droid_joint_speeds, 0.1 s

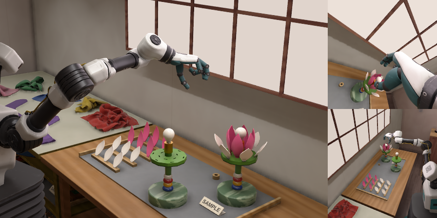R joints 12 135 87 88 -50 49, 524 -600 442, 24 -33 -91, 76 -52 39, 60, tips 15 9 124, 24 84 125, 6 84 125, -10 40 66, -21 39 60. Torso joints 190. Base. Camera -904 -1471 915, 77 55 -33, 58 -81 1

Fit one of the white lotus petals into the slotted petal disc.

[-0.01, -0.02, 0.01, -0.08, 0.03, 0.08, 0.38, 0.000, 0.000, 0.000, 0.000, 0.000, 0.000, 0.000, 0.000, 0.000, 0.000, 0.000, 0.000, 0.000, 0.000, 0.000, 0.000, 0.000, 0.000, 0.00]
